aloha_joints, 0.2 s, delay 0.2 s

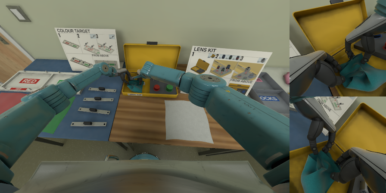R joints 75 -1 -90 46 46 -45 55, 637 36 34, 0 11 -99, 98 18 2, 22, tips 15 28 124, 21 65 126, 4 65 126. L joints 67 23 -70 50 88 -38 2, 647 119 34, -11 -39 -91, -95 31 -2, 22, tips 15 -28 124, 21 -65 126, 4 -65 125. Torso joints 312. Base. Head 0 55. Camera 139 0 556, 57 0 -82, 0 -100 0
[1.168, 0.395, -1.222, 0.869, 1.531, -0.664, 0.027, 0.23, 0.015, -0.028, 0.124, 0.021, -0.065, 0.126, 0.004, -0.065, 0.125, 1.317, -0.022, -1.565, 0.811, 0.809, -0.789, 0.966, 0.22, 0.015, 0.028, 0.124, 0.021, 0.065, 0.126, 0.004, 0.065, 0.126, 0.312, 0.000, 0.000, 0.000, -0.001, 0.960]

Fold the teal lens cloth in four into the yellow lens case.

[1.168, 0.361, -1.183, 0.806, 1.536, -0.589, -0.022, 0.23, 0.015, -0.028, 0.124, 0.021, -0.065, 0.126, 0.004, -0.065, 0.125, 1.337, -0.044, -1.610, 0.747, 0.759, -0.696, 1.026, 0.23, 0.015, 0.028, 0.125, 0.021, 0.065, 0.126, 0.004, 0.065, 0.126, 0.311, 0.000, 0.000, 0.000, 0.000, 0.960]
